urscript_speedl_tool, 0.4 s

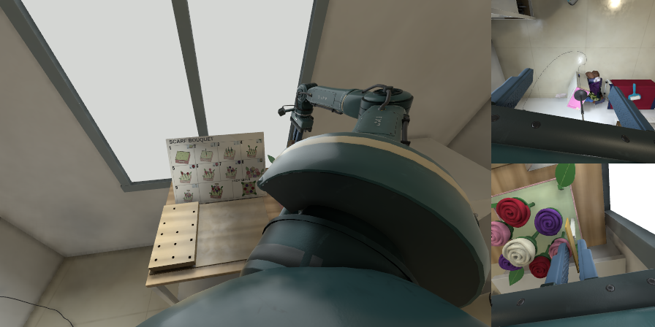R 225 416 651, -1 100 0, -17 0 98, 14. L -385 234 -236, 1 100 0, -8 0 -100, 110. Base. Head -57 40. Camera 653, 0 64 77, 100 0 0

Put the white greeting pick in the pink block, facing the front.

speedl(in_tool([0.043, -0.091, -0.143, 0.00, 0.00, 0.00]), a=5) # right
rq_move(133) # right
speedl(in_tool([0.000, 0.000, 0.000, 0.00, 0.00, 0.00]), a=5) # left
rq_move(0) # left
set_base([0.000, 0.000, 0.000])
set_head([0.00, 0.00])
